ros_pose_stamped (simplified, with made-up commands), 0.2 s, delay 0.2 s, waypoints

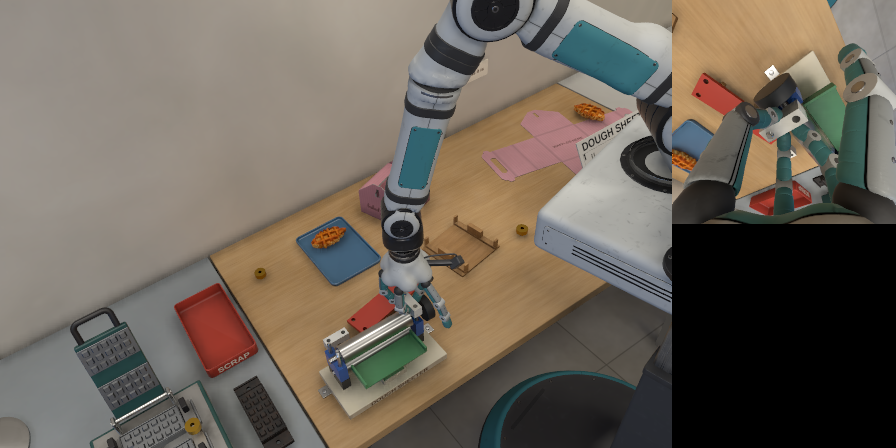R 379 285 897, 0 -2 -100, 23 97 -2, 17, tips 0 -17 147, 89 -29 145, 10 13 147, -10 13 146, -89 -29 145. Base. Camera -137 824 1846, 58 -44 -69, -69 -71 -13
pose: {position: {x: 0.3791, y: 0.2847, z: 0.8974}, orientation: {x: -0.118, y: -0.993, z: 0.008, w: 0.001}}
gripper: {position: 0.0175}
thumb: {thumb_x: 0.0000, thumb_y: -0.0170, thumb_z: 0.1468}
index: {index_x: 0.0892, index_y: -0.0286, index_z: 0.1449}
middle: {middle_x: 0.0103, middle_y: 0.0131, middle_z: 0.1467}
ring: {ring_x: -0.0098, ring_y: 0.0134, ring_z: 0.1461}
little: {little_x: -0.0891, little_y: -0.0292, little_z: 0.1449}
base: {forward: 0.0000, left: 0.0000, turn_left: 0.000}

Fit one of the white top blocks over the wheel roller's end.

pose: {position: {x: 0.3789, y: 0.2847, z: 0.8973}, orientation: {x: -0.118, y: -0.993, z: 0.007, w: 0.000}}
gripper: {position: 0.0196}
thumb: {thumb_x: 0.0000, thumb_y: -0.0180, thumb_z: 0.1468}
index: {index_x: 0.0892, index_y: -0.0286, index_z: 0.1448}
middle: {middle_x: 0.0111, middle_y: 0.0135, middle_z: 0.1467}
ring: {ring_x: -0.0108, ring_y: 0.0137, ring_z: 0.1462}
little: {little_x: -0.0899, little_y: -0.0293, little_z: 0.1448}
base: {forward: -0.0003, left: 0.0002, turn_left: 0.000}
